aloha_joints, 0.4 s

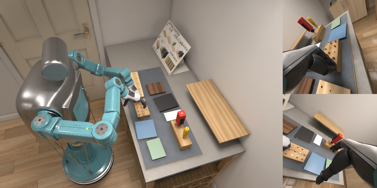R joints 104 16 -89 111 -119 94 -86, 462 1 257, 0 0 -100, 100 0 0, 96, tips 15 -12 123, 21 106 124, 4 106 125. L joints 21 33 -21 118 42 -78 -3, 449 185 61, 0 0 -100, -79 61 0, 0, tips 15 -38 124, 24 -50 126, 7 -54 125. Torso joints 325. Base. Camera 529 -694 1219, -2 63 -78, 100 4 0
[0.363, 0.574, -0.364, 2.057, 0.726, -1.359, -0.045, 0.00, 0.015, -0.038, 0.124, 0.024, -0.050, 0.126, 0.007, -0.054, 0.125, 1.821, 0.272, -1.549, 1.935, -2.070, 1.633, -1.500, 1.00, 0.015, -0.012, 0.123, 0.021, 0.106, 0.124, 0.004, 0.106, 0.125, 0.325, 0.000, 0.000, 0.000]

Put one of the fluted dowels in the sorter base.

[0.372, 0.576, -0.362, 2.066, 0.731, -1.373, -0.038, 0.00, 0.015, -0.039, 0.124, 0.024, -0.052, 0.126, 0.007, -0.054, 0.125, 1.821, 0.272, -1.549, 1.935, -2.070, 1.633, -1.500, 1.00, 0.015, -0.012, 0.123, 0.021, 0.106, 0.124, 0.004, 0.106, 0.125, 0.325, 0.000, 0.000, 0.000]
